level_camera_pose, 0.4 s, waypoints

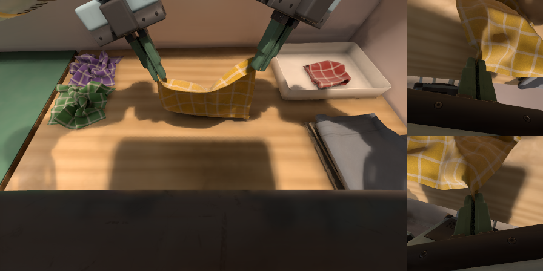R 104 187 252, -31 92 -25, 90 37 25, 2. L -89 207 249, 30 92 -24, 94 -25 22, 2. Base. Head 0 62. Camera 1218, 0 88 47, 100 0 0
R526547313469592475590537525002 L478552312530592476594475522002 B500500500 E500500

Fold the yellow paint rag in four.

R526531312469588465589540523004 L475534312530589465595473513000
